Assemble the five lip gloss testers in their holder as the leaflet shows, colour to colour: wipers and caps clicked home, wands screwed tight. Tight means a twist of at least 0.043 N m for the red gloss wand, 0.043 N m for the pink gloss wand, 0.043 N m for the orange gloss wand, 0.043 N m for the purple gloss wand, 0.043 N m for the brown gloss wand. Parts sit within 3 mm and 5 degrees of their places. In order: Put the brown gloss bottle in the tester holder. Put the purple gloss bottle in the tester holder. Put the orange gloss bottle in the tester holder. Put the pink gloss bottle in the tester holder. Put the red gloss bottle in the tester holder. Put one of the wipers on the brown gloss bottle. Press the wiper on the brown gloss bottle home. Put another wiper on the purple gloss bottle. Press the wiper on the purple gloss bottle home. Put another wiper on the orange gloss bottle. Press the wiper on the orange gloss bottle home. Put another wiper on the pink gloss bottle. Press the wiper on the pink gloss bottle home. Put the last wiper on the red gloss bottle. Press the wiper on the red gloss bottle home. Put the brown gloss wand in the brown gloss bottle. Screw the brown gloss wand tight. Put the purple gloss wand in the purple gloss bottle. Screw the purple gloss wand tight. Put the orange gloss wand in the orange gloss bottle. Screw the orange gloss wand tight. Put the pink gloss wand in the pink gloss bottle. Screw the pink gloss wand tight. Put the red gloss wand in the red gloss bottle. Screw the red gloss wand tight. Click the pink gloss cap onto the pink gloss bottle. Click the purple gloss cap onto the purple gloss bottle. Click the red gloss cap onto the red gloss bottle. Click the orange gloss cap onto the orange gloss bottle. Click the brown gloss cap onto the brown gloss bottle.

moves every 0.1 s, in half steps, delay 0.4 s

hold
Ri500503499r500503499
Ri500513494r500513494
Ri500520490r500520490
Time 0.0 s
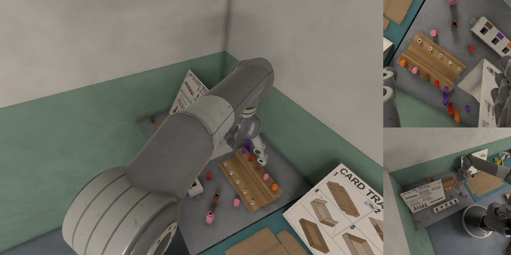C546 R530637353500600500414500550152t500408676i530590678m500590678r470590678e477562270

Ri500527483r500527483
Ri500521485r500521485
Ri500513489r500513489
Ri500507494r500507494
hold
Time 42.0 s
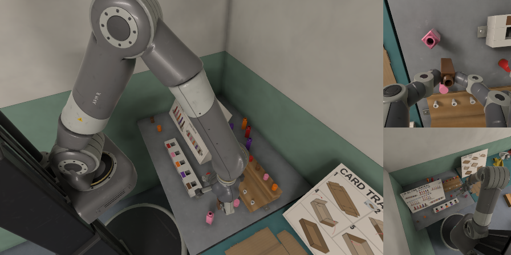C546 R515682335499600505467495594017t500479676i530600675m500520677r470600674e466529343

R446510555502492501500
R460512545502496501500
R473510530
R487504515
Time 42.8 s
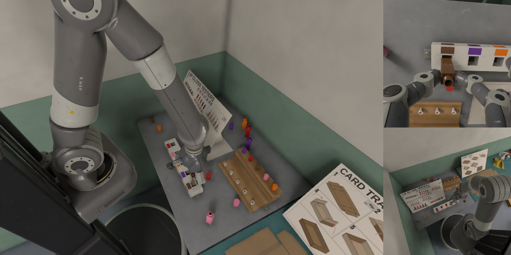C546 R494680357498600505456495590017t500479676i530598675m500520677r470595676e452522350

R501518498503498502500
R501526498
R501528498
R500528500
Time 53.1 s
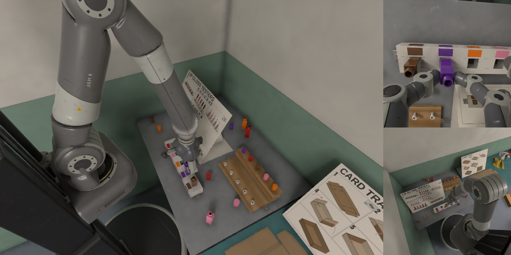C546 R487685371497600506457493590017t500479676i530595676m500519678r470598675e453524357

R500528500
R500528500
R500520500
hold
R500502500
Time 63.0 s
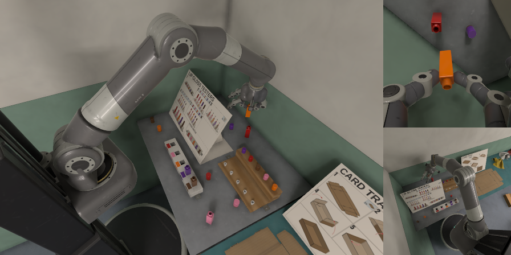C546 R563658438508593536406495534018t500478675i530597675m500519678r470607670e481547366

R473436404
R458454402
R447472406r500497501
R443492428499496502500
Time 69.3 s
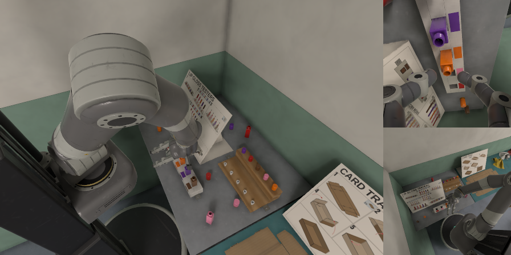C546 R481681383488593534403496477032t500471676i530624658m500527678r470624658e468537301

R543494430489576502500
R537496431488580504500
R530496434488582507500
R524496436487584508500
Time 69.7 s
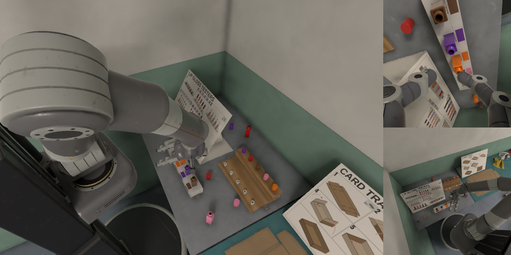C546 R491674370496595532400495504032t500471676i530624657m500527678r470625657e455531298

R518498437488584511500
R517498439489584512500
R513498439494586513500
R508500438495586514500
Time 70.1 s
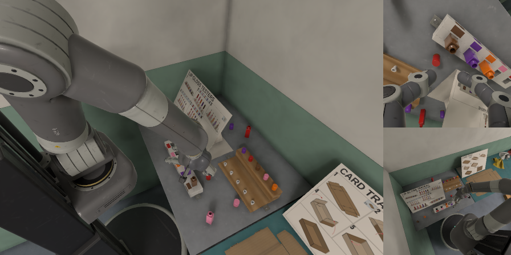C546 R499673355509597522422493562032t500471676i530624657m500527678r470625657e447523311

R508508435497586515500
R512516433498582513500
R516524434499568512500
R520530439502552508500
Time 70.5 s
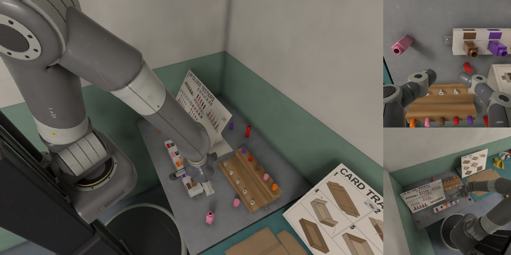C546 R503673341510599510477493597032t500471676i530624657m500527678r470625657e446521320

R520530453501536506500
R517524468501520503500
R508512484499508502500
hold
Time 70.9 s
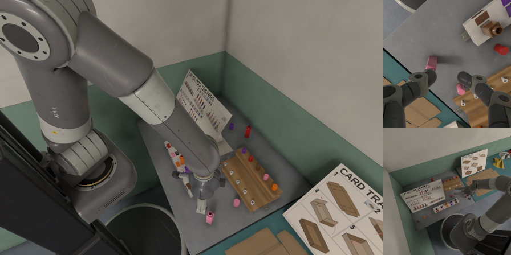C546 R506677327504600505534493594032t500471676i530624657m500527678r470625657e453524317

hold
hold
R500514500
R500528500
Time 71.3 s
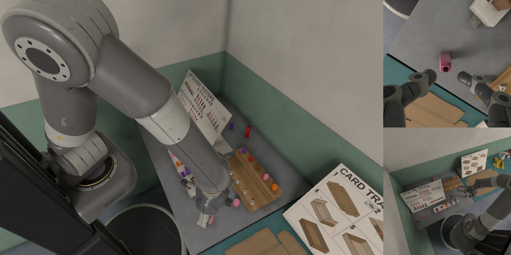C546 R509681321502600506547494588032t500471676i530624657m500527678r470625657e457527314

R501538503
R499538502m500499500
R498534499t500503499i500499501m500495498r500498502
R500528500t500503500i500501500m500496500r500500501
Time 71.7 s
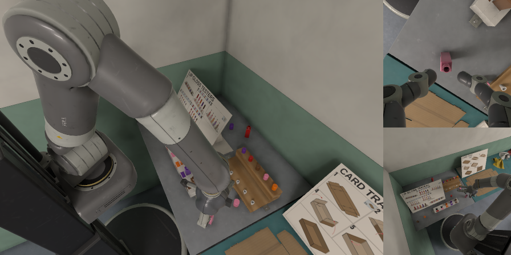C546 R509683321503600505547494588032t500471676i530624657m500527678r470625657e460528314

R500516500501498498500t500504500m500496500
Rt500504501m500497501
Rt500504500m500496500
R500498500498502499500t500504500m500495500r500501499
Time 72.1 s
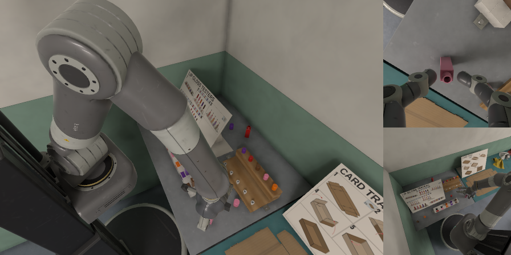C546 R509692321503600505547494588028t500473675i530625657m500523677r470624657e467533313

Rt500505500i500501499m500495500
Rt500502500m500497499
R500500500t500505498i500498501m500492496r500499501
Rt500508497i500494505m500486494r500495504
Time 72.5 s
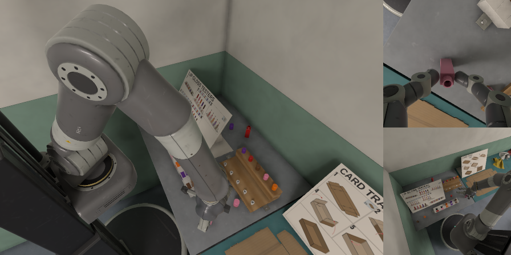C546 R509692321503600506547494588020t500477676i530624658m500520678r470623658e467533313

R500498500t500509496i500492507m500486494r500491507
R500490500t500510497i500493505m500486495r500492507
R499480502500498500500t500509497i500494504r500492506
R499472516500490500500i500495503r500492505
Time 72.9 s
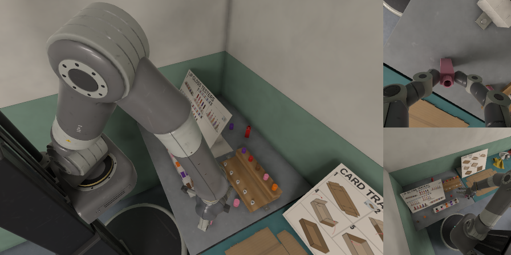C546 R509692321503600505547494588018t500478676i530620661m500519678r470622659e467533313

R498464535500480500500i500493504r500492505
R498454557500474500500i500493504r500492505
R494446573502472501500i500492504r500492505
R491442585502472501500i500493504
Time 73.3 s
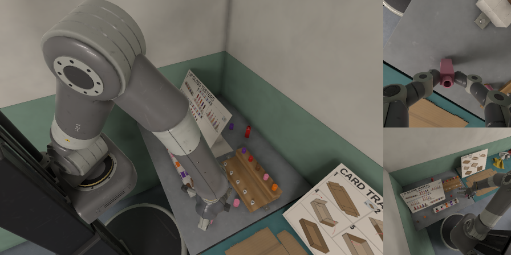C546 R509689321503600505546494589017t500478676i530610668m500519678r470612667e464530314

R488444593500470500500i500494503
R486448599500470500500i500495502r500499500
R482456601502472501500
R479464602502472501500i500497501r500499500
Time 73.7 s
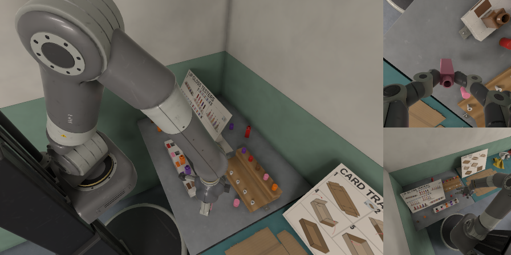C546 R507679335502600506527494596017t500478676i530602673m500519678r470602674e455524321

R475470604502470501500r500497501
R469478607502470501500
R466488605502472501500r500496501
R458502602502472501500
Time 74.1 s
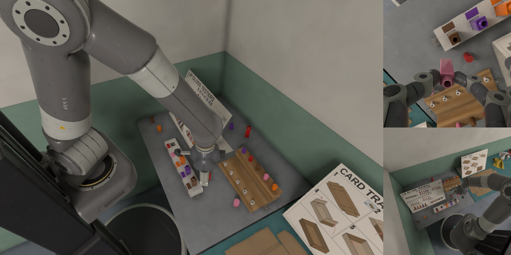C546 R504668356501600506505494600017t500478676i530596676m500519678r470599674e447520330

R451514597502470501500
R442530586502472501500
R435544572502474501500
R436552548503480499500
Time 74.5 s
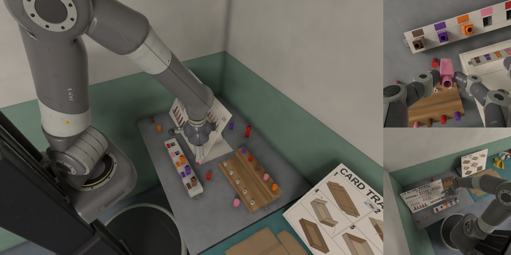C546 R495664382500600506480494598017t500478676i530595676m500519678r470594676e447520337

R440554527503484499500
R451544508501488498500
R468530500
R484514499502498501500
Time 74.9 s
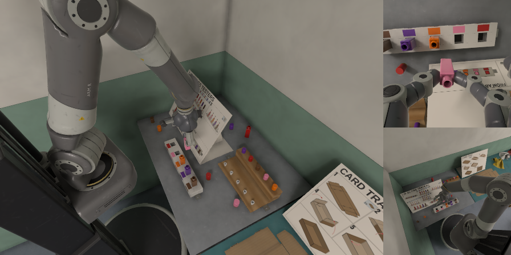C546 R483672397498600505463494593017t500478676i530595676m500519678r470594676e454523345

hold
hold
R500500500
R500502500
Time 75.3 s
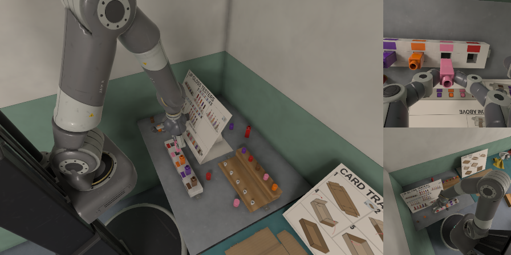C546 R473680399498600506457494590017t500478676i530595676m500519678r470594676e457525350

R500510500498500499500
R500518500497500498500
R500524500
R500528500
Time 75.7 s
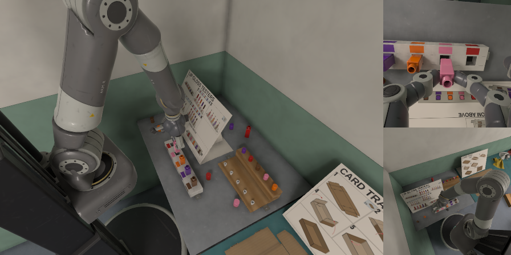C546 R473680399498600506456493590017t500478676i530595676m500519678r470594676e457525350

R498528499
R498524499
R500518500
R500514500
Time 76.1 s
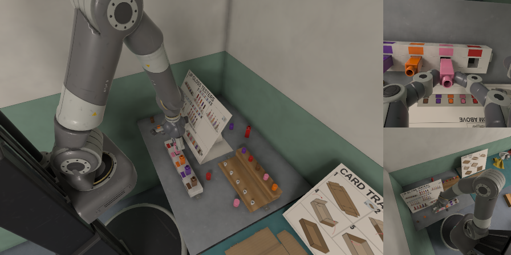C546 R473685399499600505457495590017t500478676i530595676m500519678r470594676e460527355

R500508500
hold
hold
Rt500507498m500489497
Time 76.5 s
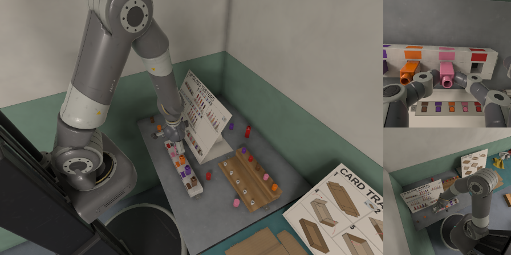C546 R473690399499600505456495590017t500478676i530595676m500519678r470594676e463530359

R500498500t500502499m500496499
Rt500499500m500501500
Rt500498500m500502500
Rt500497500m500503500
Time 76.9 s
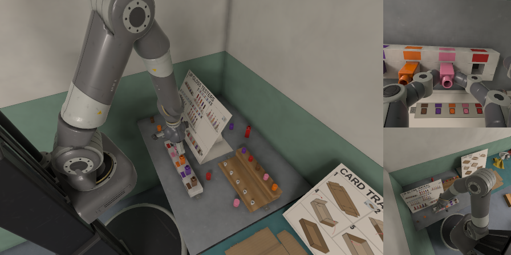C546 R473691399499600505456495590017t500478676i530595676m500519678r470594676e463530360

Rt500496500m500504500
Rt500496500i500514493m500504500r500514493
Ri500520489r500520489
Ri500522486m500502500
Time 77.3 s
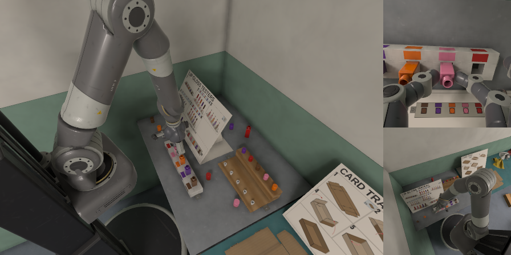C546 R473690399499600505456495590022t500476676i530595676m500521678r470594676e462530359

R500496500t500498500i500516489m500502500r500514490
R500488500i500511492r500511492
R500480500i500506495r500509494
R500472500r500506495
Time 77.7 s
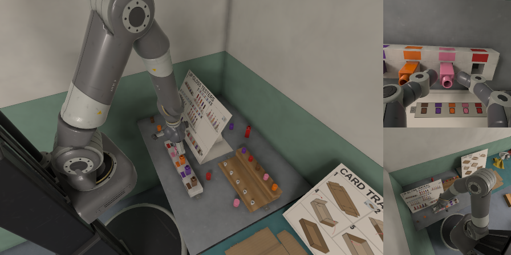C546 R473690399499600505456495590030t500472676i530613666m500525678r470611667e462530359

R503460502500498500500i500502498
R508444506500494500500i500503497r500502498
R518428512500492500500r500505496
R532414524499490502500i500504496
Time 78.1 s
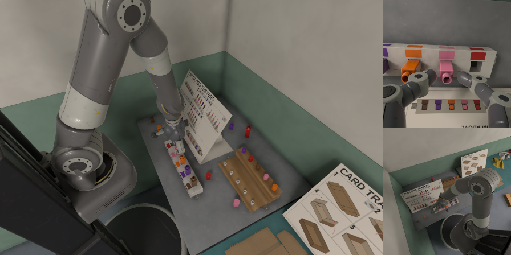C546 R473686399499600505456495590033t500471676i530622659m500527678r470623658e460528356

R545406533499488502500r500503497
R554408539499488502500
R560410543501488503500
R566414545501486503500e511504491
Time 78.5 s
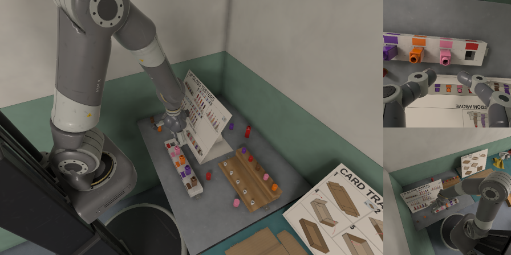C546 R477671401499600505451496587033t500471676i530622660m500527678r470624657e451522346

R572420546500486500500e528510495
R576426549500486500500
R580430549500486500500
R586438548500484500500
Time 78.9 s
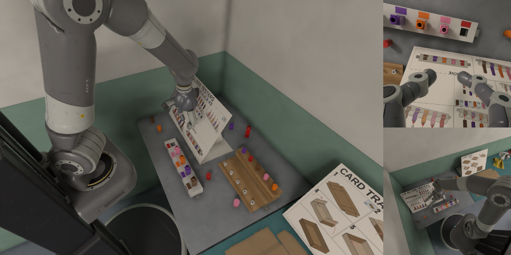C546 R491648412498600505441495581033t500471676i530622660m500527678r470625656e448520343

R590446549500482500500
R597456549500482500500
R603472548500482500500
R607488546500480500500
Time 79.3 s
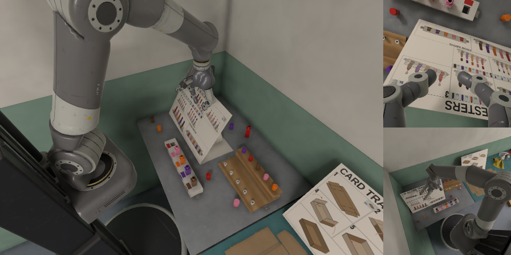C546 R506635421497600504433495574033t500471676i530622660m500527678r470625656e458524344

R608510540500480500500
R604534532499480497500
R598558523499482497500
R588578513501484498500
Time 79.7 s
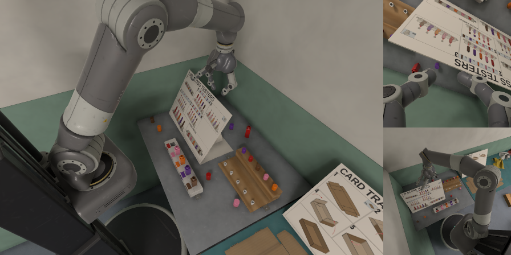C546 R531628433495600504422493562033t500471676i530622660m500527678r470625656e474536352

R577592504501484498500
R563600497499486497500
R553606490499490497500
R543610486502490497500e537564499
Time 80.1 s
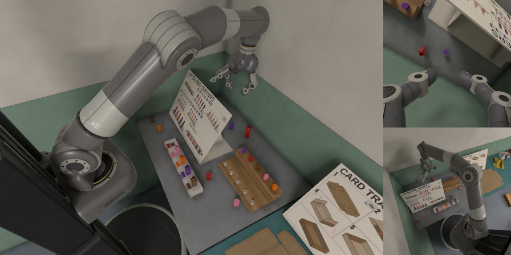C546 R549638437494600503415493553033t500471676i530622660m500527678r470625656e488553362

R536608483502492497500e533560494
R528600480499494497500e528556495
R518586483499496497500
R511564488
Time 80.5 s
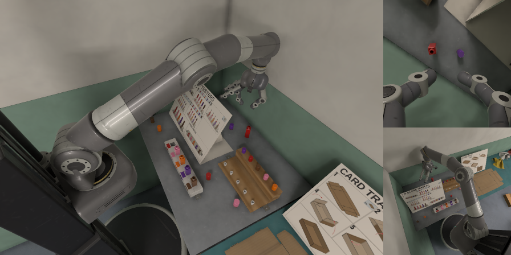C546 R560661436494600503411493544033t500471676i530622660m500527678r470625656e497569365

R506538492501498498500
R502516497
hold
hold
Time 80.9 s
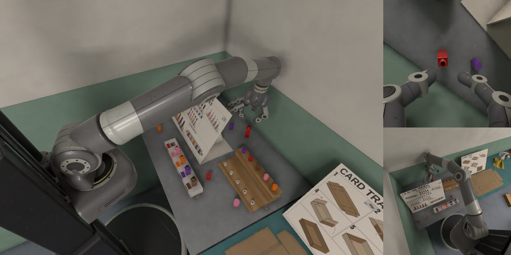C546 R565679432494600502409494542033t500471676i530622660m500527678r470625656e502579364

R501512498
R501528498500502500500
R500538500
R500540500t500501500i500503497m500499500
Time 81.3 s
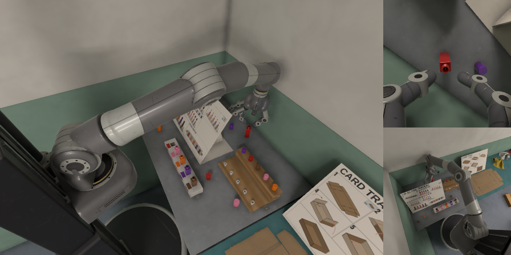C546 R565681432495600503409494541033t500471676i530622660m500527678r470625656e503580364

R500536500t500504499i500502498m500494498r500498502
R500528500t500503500i500503497m500496500r500500501
R500516500500498500500t500505500m500496500
R500504500500496500500m500497501
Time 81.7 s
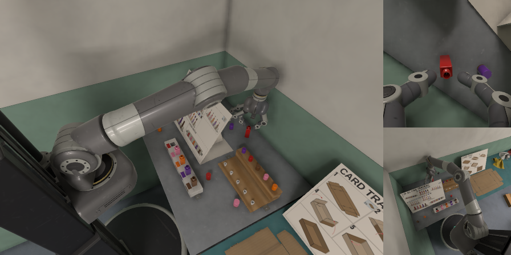C546 R565688432494600503409494542033t500471676i530622660m500527678r470625656e504584365

Rt500505500m500496500
R500498500500502500500t500505500m500495500
Rt500501500m500499500
R500500500t500503499i500503497m500494498r500500499
